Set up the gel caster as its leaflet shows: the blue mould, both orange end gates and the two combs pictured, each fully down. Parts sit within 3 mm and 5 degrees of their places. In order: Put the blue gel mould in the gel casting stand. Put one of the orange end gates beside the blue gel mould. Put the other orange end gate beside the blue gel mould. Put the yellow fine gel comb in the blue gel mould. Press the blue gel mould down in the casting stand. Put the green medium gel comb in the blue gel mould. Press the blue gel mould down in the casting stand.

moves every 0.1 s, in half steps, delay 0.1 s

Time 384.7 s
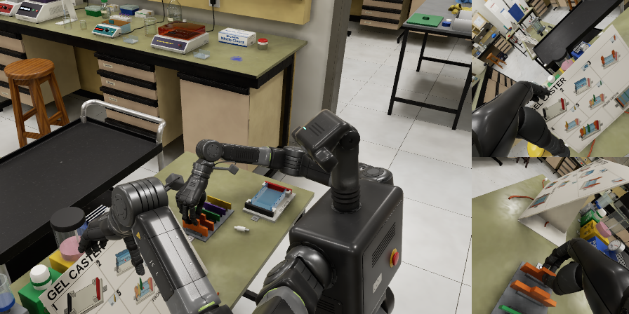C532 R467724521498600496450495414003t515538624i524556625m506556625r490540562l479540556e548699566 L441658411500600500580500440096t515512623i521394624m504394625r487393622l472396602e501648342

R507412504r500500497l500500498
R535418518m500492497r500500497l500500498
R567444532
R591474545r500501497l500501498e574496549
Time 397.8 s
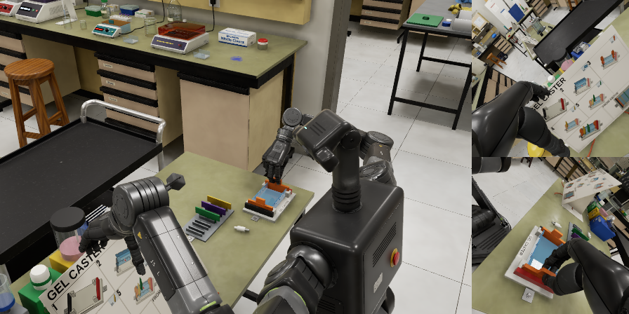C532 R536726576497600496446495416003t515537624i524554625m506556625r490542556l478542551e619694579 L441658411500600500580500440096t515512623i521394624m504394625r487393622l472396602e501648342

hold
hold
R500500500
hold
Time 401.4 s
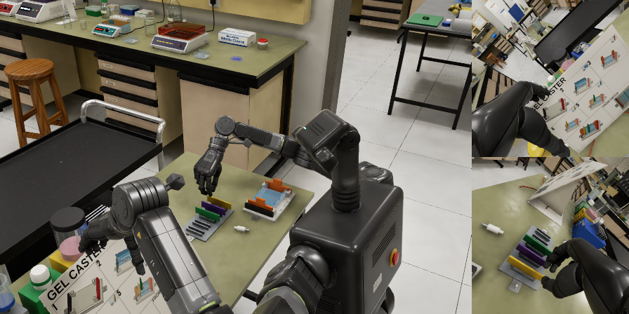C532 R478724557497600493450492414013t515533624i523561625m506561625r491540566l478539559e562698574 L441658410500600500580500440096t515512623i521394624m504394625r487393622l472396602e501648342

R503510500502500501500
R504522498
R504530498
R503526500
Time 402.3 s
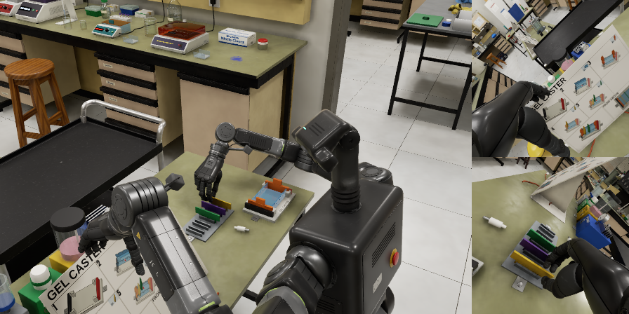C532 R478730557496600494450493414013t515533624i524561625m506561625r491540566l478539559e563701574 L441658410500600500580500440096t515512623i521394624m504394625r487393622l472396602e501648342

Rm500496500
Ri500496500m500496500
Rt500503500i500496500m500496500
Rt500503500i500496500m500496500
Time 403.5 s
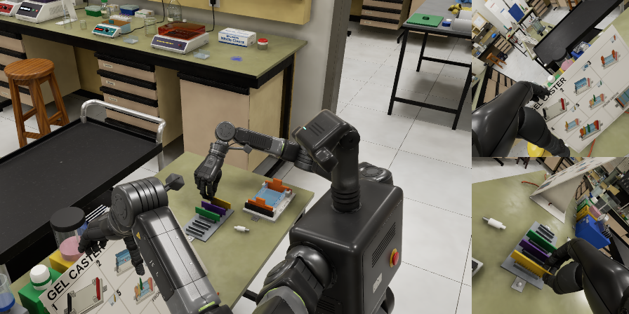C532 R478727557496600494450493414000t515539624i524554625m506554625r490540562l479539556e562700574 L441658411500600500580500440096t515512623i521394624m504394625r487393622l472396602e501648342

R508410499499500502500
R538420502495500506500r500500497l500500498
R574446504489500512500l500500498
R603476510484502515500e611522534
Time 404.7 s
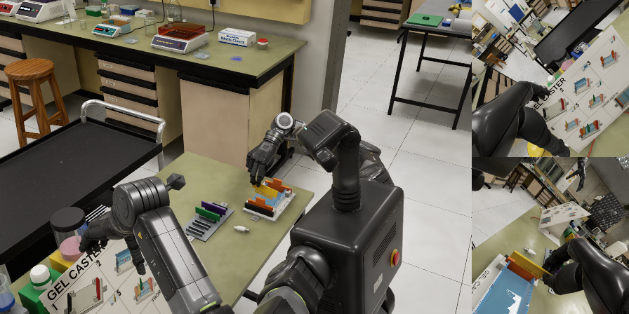C532 R518718558474593473454463419000t515539624i524554625m506553625r490542556l478541551e610704579 L441658411500600500580500440096t515512623i521394624m504394625r487393622l472396602e501649342

R499512502
hold
hold
hold
R500500500497498500500
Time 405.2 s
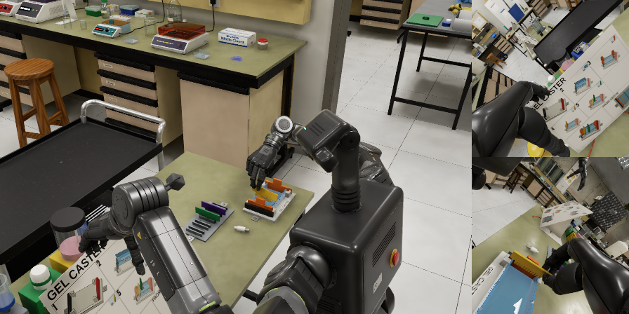C532 R517720558474593473453464419000t515539624i524554625m506553625r490543556l478542551e610704579 L441658411500600500580500440096t515512623i521394624m504394625r487393622l472396602e501649342

R499504502496496502500
R500508500496496502500
R503510500
R504510498
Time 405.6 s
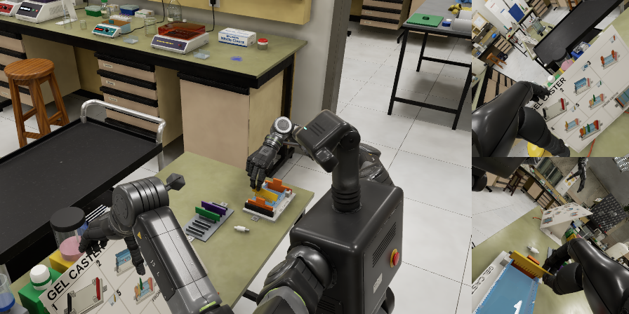C532 R517721558474592470455462419000t515539624i524554625m506553625r490543556l478542551e609705578 L441658411500600500580500440096t515512623i521394624m504394625r487393622l472396602e501649342

R504510498
R501510498
R499510502
R496512502498496499500
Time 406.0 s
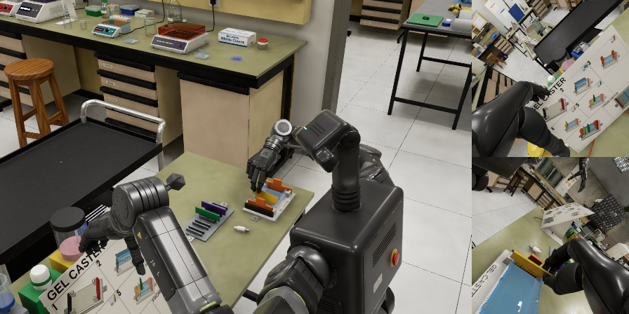C532 R517723558474592470455461419000t515539624i524554625m506553625r490543556l478542551e610706578 L441658411500600500580500440096t515512623i521394624m504394625r487393622l472396602e501649342

R497510503498490496500
R497508503497486495500
R497506503497484495500
R499504504498486496500
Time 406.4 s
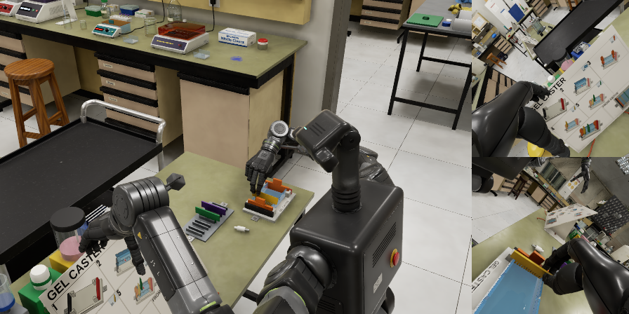C532 R517725558479592467460461417000t515539624i524554625m506553625r490543556l478542551e605708578 L441658411500600500580500440096t515512623i521394624m504394625r487393622l472396602e501649342

R502500504500496497500
R505502507500506497500t500510497i498494498m500496498
R505500504503510497500
R504500501507510495500
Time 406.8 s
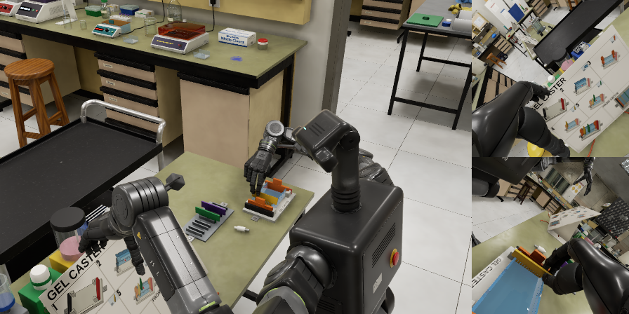C532 R517726559481592466460461417000t515539624i523554626m506553625r490543556l478542551e605708578 L441658411500600500580500440096t515512623i521394624m504394625r487393622l472396602e501649342

R498498496515508492500
R495498490523506486500
R493500486529504483500e481476510
R493500486529502483500e476476509
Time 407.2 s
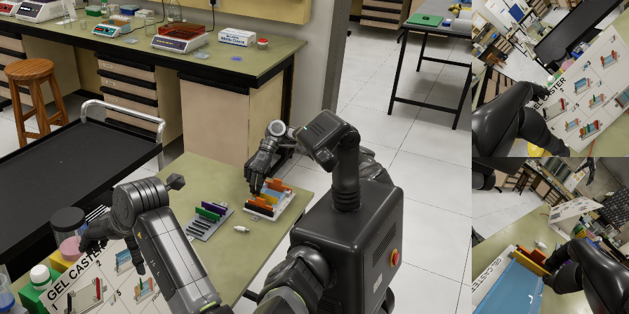C532 R517726558487597478454474415000t515539624i523554625m506553625r490543556l478542551e603705579 L441658411500600500580500440096t515512623i521394624m504394625r487393622l472396602e501649342

R495502490522502487500
R495502493514502491500
R498506496
hold
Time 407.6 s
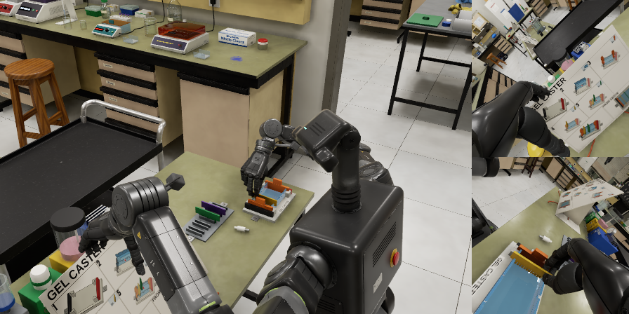C532 R516727557495600491451490413000t515539624i523553625m506553625r490543556l478542551e600703580 L441658410500600500580500440096t515512623i521394624m504394625r487393622l472396602e501648342

R500502500
hold
hold
Rt500509497i499495498m500496498
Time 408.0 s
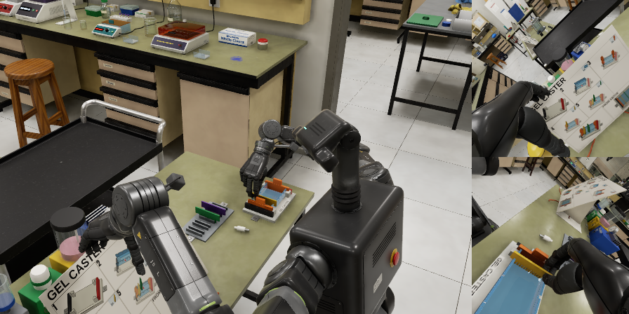C532 R516727557495600491451490413000t515538624i523554625m507554625r490543556l478542551e600703580 L441658411500600500580500440096t515512623i521394624m504394625r487393622l472396602e501648342

Rt500504499i500498499m500498499
Rt500499500i500501500m500501500
Rt500499500
Rt500498500i500502500m500502500
R503500500t500498500i500502500m500502500
Rt500496500i500504500m500504500
Rt500495500
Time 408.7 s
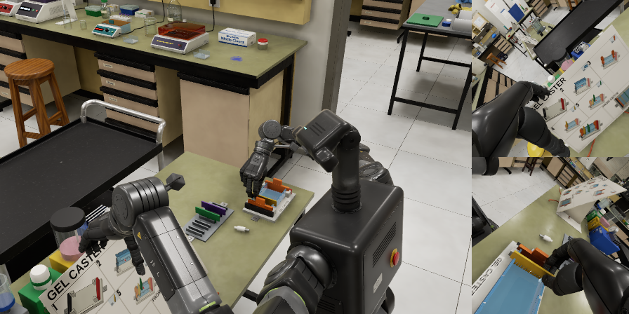C532 R516728557495600491451490413005t515536624i523556625m506557625r490543556l478542551e600703580 L441658411500600500580500440096t515512623i521394624m504394625r487393622l472396602e501648342

Rt500495500i500503500
Rt500496500i500502500
Ri500503500
R500484500
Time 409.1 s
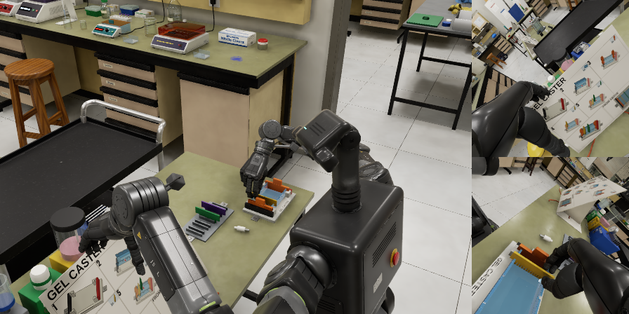C532 R516728557495600491451490413011t515533624i523558625m506559625r490543556l478542551e600703580 L441658411500600500580500440096t515512623i521394624m504394625r487393622l472396602e501648342

R500464500t500497501i500504501m500502500r500499501l500500501
R486440495t500500501r500498504l501498503
R465430488t500502500i501501500r500499503l500499503
R433444476r500499506l501498505
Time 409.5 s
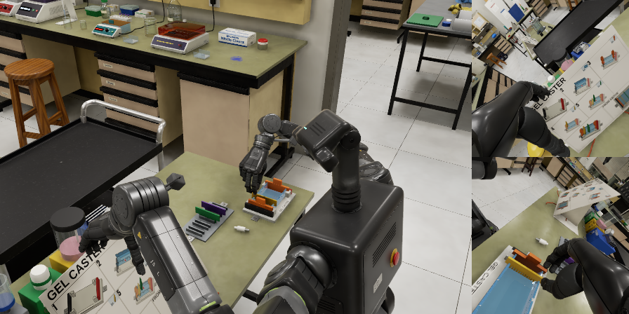C532 R513718556495599491451490413015t515531625i523562626m506561625r490541559l478540554e595700581 L441658411500600500580500440096t515512623i521394624m504394625r487393622l472396602e501648342

R407472466501502498500i501499500r500499505
R391494460r500500504l500500503
R387498459r500500502l500500502e389490477
R388500461502500501500r500500502l500500502e395484471
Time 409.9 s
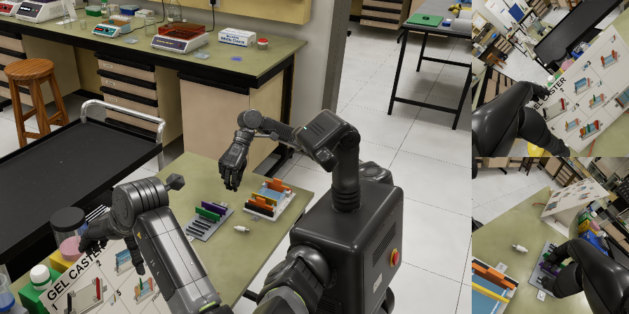C532 R493715549497600492450491414013t515533624i524561626m506561625r490541564l478540558e574699578 L441658411500600500580500440096t515512623i521394624m504394625r487393622l472396602e501648342

R388498461504500501500
R398510464
R412526470r500499501
R444542482
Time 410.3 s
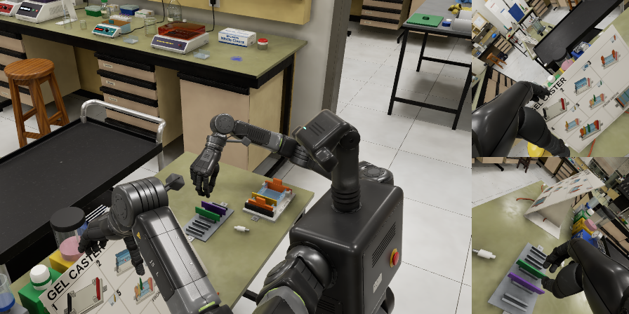C532 R472717542497600493450493414013t515533624i524561626m506561625r490541566l478539559e555696571 L441658410500600500580500440096t515512623i521394624m504394625r487393622l472396602e501648342

R477546493
R499536502
R504516501
hold
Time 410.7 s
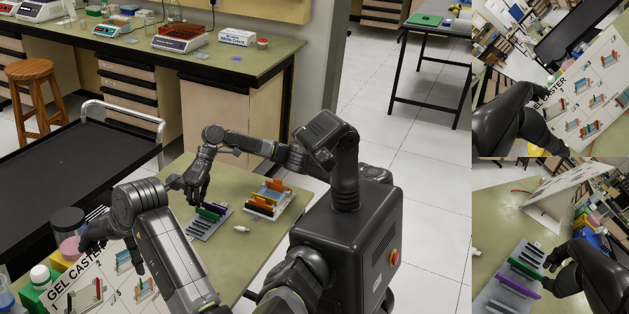C532 R469724541496600493450492414013t515533624i524561626m506561625r490540566l478539559e553700569 L441658411500600500580500440096t515512623i521394624m504394625r487393622l472396602e501648342

hold
hold
R502510501500502500500
R503522503502502501500
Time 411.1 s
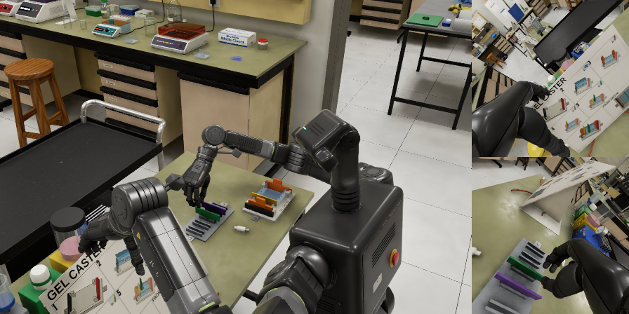C532 R469724541496600493450492414013t515533624i524561626m506561625r490540566l478539559e553700569 L441658410500600500580500440096t515512623i521394624m504394625r487393622l472396602e501648342

R504532501
R504528501
R503518500
hold
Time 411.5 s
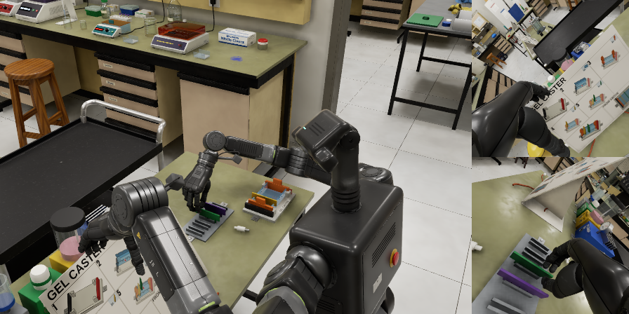C532 R469730541496600494450493414013t515533624i524561626m506561625r490540566l478539559e554703569 L441658411500600500580500440096t515512623i521394624m504394625r487393622l472396602e501648342

hold
Rt500502500i500496500m500497500
Rt500504500i500494500m500495500
Ri500494500m500495500
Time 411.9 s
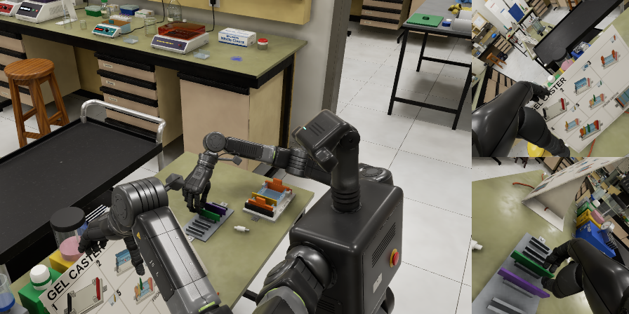C532 R469730541496600494449493414009t515534624i524558626m506558626r490540566l478539559e554703569 L441658410500600500580500440096t515512623i521394624m504394625r487393622l472396602e501648342

Rt500504501i500494500m500494500
Rt500504501i500495500m500494500
Rt500505500
Rt501504498i499497499m500499499
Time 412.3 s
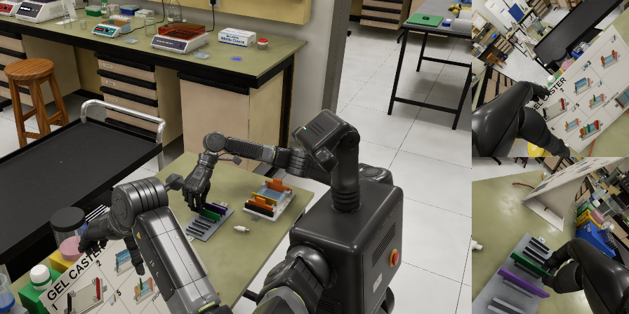C532 R469730541496600494449493414001t515537626i525553626m507553626r490540566l478539559e554703569 L441658410500600500580500440096t515512623i521394624m504394625r487393622l472396602e501648342

Rt501509496i498495497m499497497r500501498l501500499
Rt502513495i498494497m499495497r500500497l501500497
Rr500500497
R503494500r500500497
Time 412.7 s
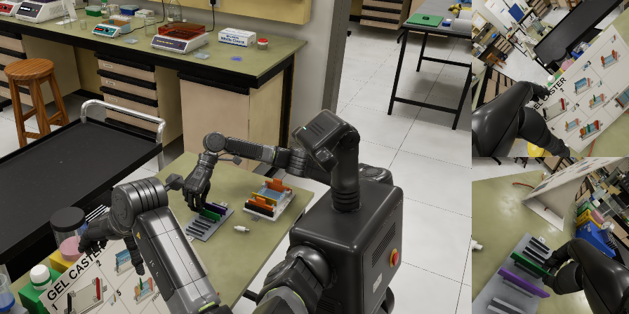C532 R469730541496600494449493414000t515538624i524552626m506553625r490540564l479540557e554703569 L441658411500600500580500440096t515512623i521394624m504394625r487393622l472396602e501648342

R503476500i498493498r500500497l500500498
R503450500r500500497l500500498
R504418501e489456506
R513402506499500502500t501512496m500495497r500500497l500501498e496450510
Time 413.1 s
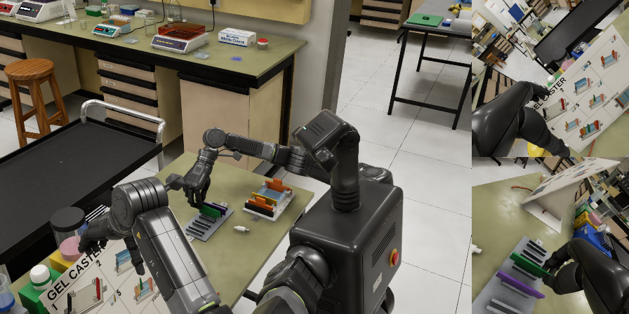C532 R469722541496600494450493414000t515538624i524552626m506553625r490540560l479540555e553699569 L441658411500600500580500440096t515512623i521394624m504394625r487393622l472396602e501648342

R547420522495500503500e536472526
R585454540489500509500e579506540
R610488554487500512500r500501498l500501498e612530545
R616498556485500514500e623532539
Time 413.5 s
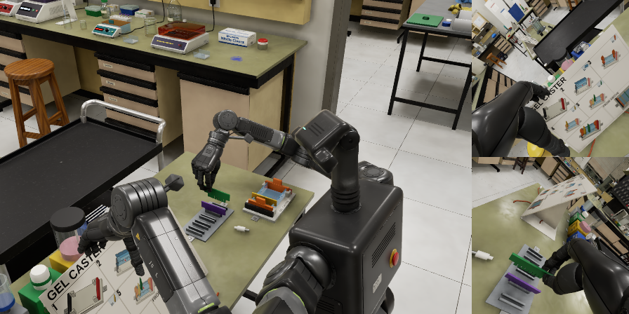C532 R482711547490599489450486415000t514538624i524552626m507553625r491540558l479541553e566698576 L441658411500600500580500440096t515512623i521394624m504394625r487393622l472396602e501648342

R614502555487500512500
R614504555485500511500r499501499
R616504556485500511500
R615506553484500512500
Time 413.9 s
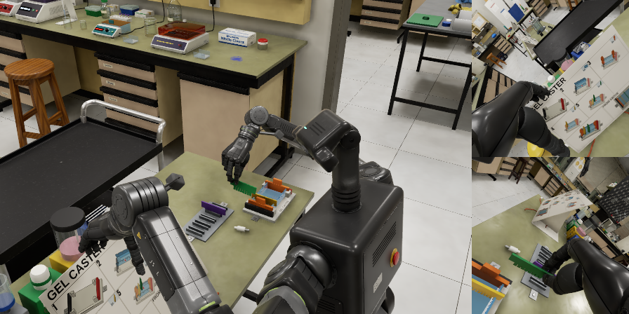C532 R504712558482596480451473417000t514538624i524552626m507553625r490541556l478541551e591703580 L441658411500600500580500440096t515512623i521394624m504394625r487393622l472396602e501648342

R607512551487500512500r500502499
R595522546488500511500e606496492
R561536530
R526542512
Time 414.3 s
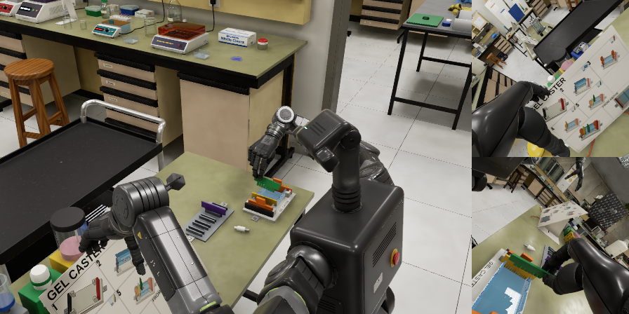C532 R522716566474593473453464419000t514538624i524552626m507553625r490543556l478541551e612703579 L441658411500600500580500440096t515512623i521394624m504394625r487393622l472396602e501649342

R503530500
hold
hold
hold
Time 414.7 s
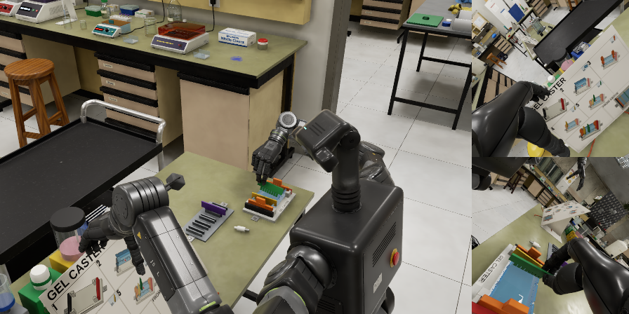C532 R522720566475593473454464419000t514538624i524552626m507553625r490543556l478541551e612704578 L441658411500600500580500440096t515512623i521394624m504394625r487393622l472396602e501649342

R502500501
R499504502498502496500
R496508502495504493500
R498510499
R503510497498502499500
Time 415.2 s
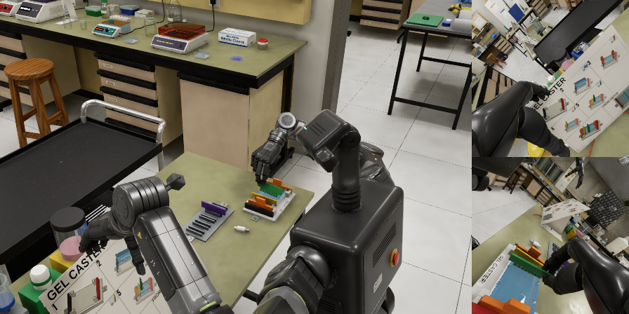C532 R522721566477593471451463421000t514538624i524552626m507553625r490543556l478541551e611704578 L441658411500600500580500440096t515512623i521394624m504394625r487393622l472396602e501648342

R504510498
R503508500
R500510500
R497512500
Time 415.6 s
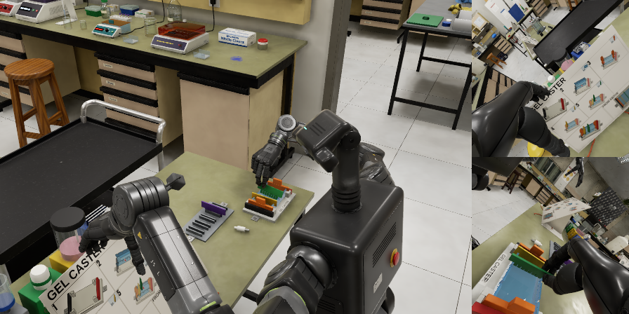C532 R522723566477593471451463421000t514538624i524552626m507553625r490543556l478541551e613705578 L441658411500600500580500440096t515512623i521394624m504394625r487393622l472396602e501648342

R496512502498494496500
R496510505497488495500
R496506505497484495500
R497504503498484496500
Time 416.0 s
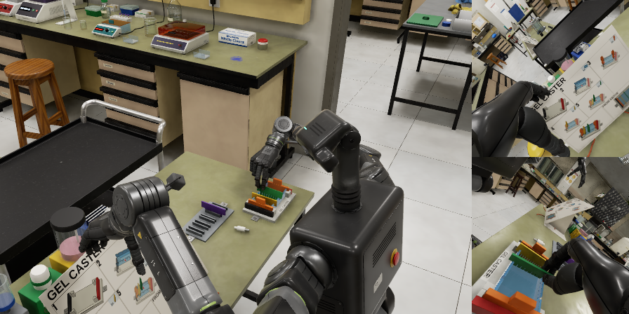C532 R521726566481593468455463419000t514538624i524552626m507553625r490543556l478541551e608707578 L441658411500600500580500440096t515512623i521394624m504394625r487393622l472396602e501648342

R502502504
R503502505500500497500
R505502504501508496500
R503500503504510495500m499496499
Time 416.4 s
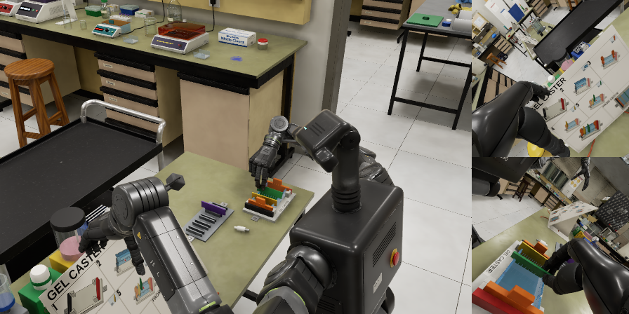C532 R522726567484593468456464418000t515538624i524552626m507553625r490543556l478541551e606707578 L441658411500600500580500440096t515512623i521394624m504394625r487393622l472396602e501648342

R501500498511510494500
R498498493519506490500
R494498489527504484500
R492500488531504482500
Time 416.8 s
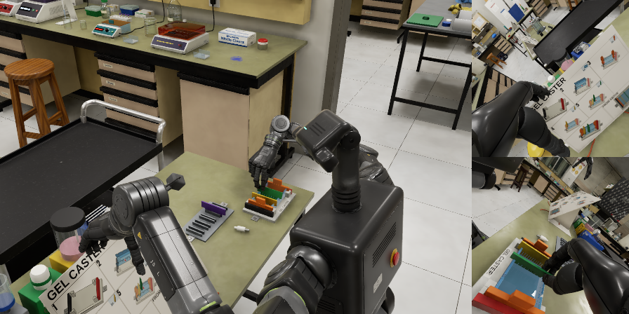C532 R521726567490597479450477417000t514538624i524552626m506553626r490543556l478541551e606705579 L441658411500600500580500440096t515512623i521394624m504394625r487393622l472396602e501648342

R494502489526504486500
R497504492518502489500
R498504496508502494500
R498504496
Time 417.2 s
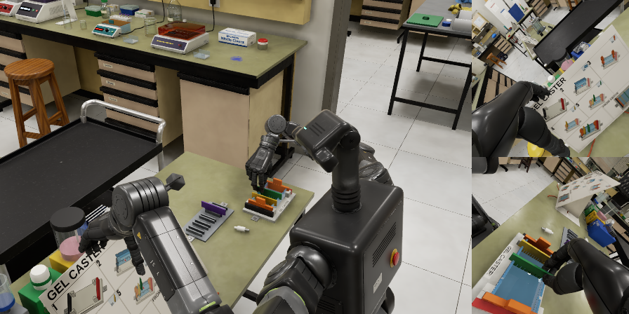C532 R521727565498600493447493416000t514538624i524552626m506553626r490543556l478541551e604703580 L441658411500600500580500440096t515512623i521394624m504394625r487393622l472396602e501648342

R500504497
hold
hold
R500502500498500499500t501508497i499496498m500497498
Rt500502500i500499500m500499500
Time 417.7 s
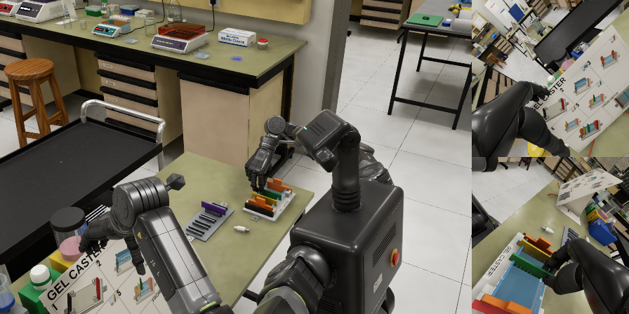C532 R520728565498600493446493416000t514538624i524552626m506553626r490543556l478541551e604703580 L441658411500600500580500440096t515512623i521394624m504394625r487393622l472396602e501648342

Rt500499500i500501500m500501500
Rt500498500i500501500m500502500
Rt500498500i500502500m500502500
Rt500497500i500503500m500503500
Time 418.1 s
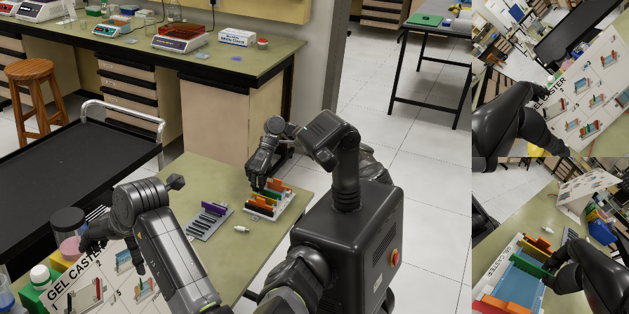C532 R520728565498600493446493416003t514537624i524553626m506555626r490543556l478541551e603703580 L441658410500600500580500440096t515512623i521394624m504394625r487393622l472396602e501649342

Rt500494500i499507499m500506500r500499502l500499502
Rt501493500r500497503l500499504
R502500501t501493501i500505500m500503500r500498506l500499503
Rt501493501r500499504l501499505
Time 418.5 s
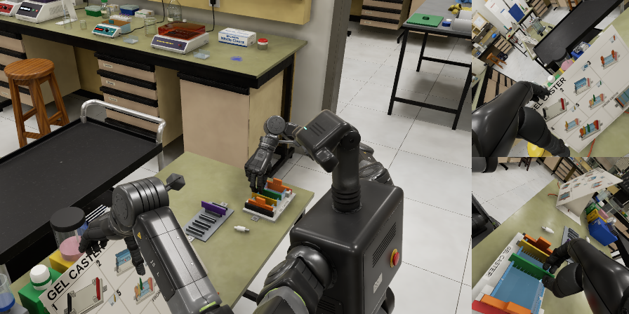C532 R520728565498600492446493416012t514534623i523560625m506560626r490541558l478540554e603703580 L441658410500600500580500440096t515512623i521394624m504394625r487393622l472396602e501649342

R502496501t501494501i501500500l501499504
R502482501r500500502l501499504
R502462501t501491501i500504500m500505500r500500502l500500502e496480505
R500436500t500491500i500511500m500510500r500500502
